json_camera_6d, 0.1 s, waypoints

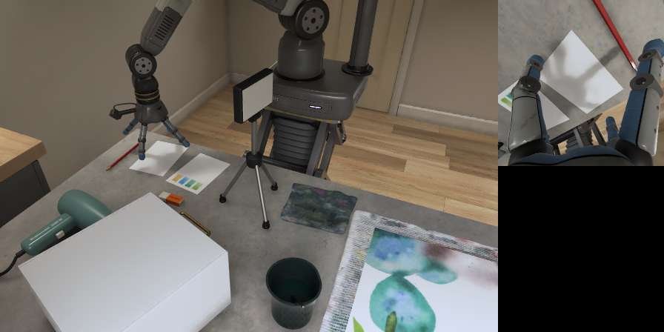R -253 -68 1055, 2 80 60, 34 -57 75, 126, tips 0 -73 123, 96 0 109, 0 72 123, -94 0 111. Camera 625, -1 -80 -59
{"arm": {"position": [-0.253, -0.068, 1.055], "rotation": [-0.941, -0.191, 0.280, 0.339, -0.571, 0.748], "gripper": 0.126, "thumb": [0.000, -0.073, 0.123], "index": [0.096, 0.000, 0.109], "middle": [0.000, 0.072, 0.123], "ring": [-0.094, 0.000, 0.111]}}

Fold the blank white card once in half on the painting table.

{"arm": {"position": [-0.252, -0.048, 1.070], "rotation": [-0.941, -0.193, 0.278, 0.338, -0.571, 0.748], "gripper": 0.126, "thumb": [0.000, -0.073, 0.123], "index": [0.096, 0.000, 0.109], "middle": [0.000, 0.072, 0.123], "ring": [-0.096, 0.000, 0.109]}}
